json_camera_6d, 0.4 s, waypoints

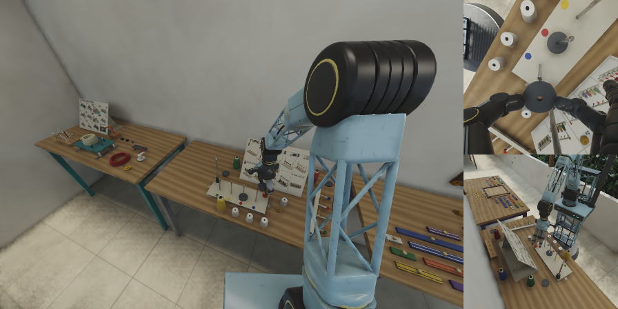R 176 175 869, 0 77 64, -23 -62 75, 44, tips 0 -37 159, 30 109 168, 0 31 161, -30 110 169. Base. Camera 827, 0 -77 -64
{"arm": {"position": [0.176, 0.175, 0.869], "rotation": [-0.974, 0.146, -0.175, -0.227, -0.621, 0.750], "gripper": 0.044, "thumb": [0.000, -0.037, 0.159], "index": [0.030, 0.109, 0.168], "middle": [0.000, 0.031, 0.161], "ring": [-0.030, 0.110, 0.169]}, "base": [0.000, 0.000, 0.000]}

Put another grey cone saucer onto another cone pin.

{"arm": {"position": [0.148, 0.182, 0.864], "rotation": [-0.974, 0.147, -0.175, -0.228, -0.619, 0.751], "gripper": 0.029, "thumb": [0.000, -0.034, 0.158], "index": [0.030, 0.109, 0.168], "middle": [0.000, 0.028, 0.159], "ring": [-0.030, 0.109, 0.169]}, "base": [0.000, 0.000, 0.001]}
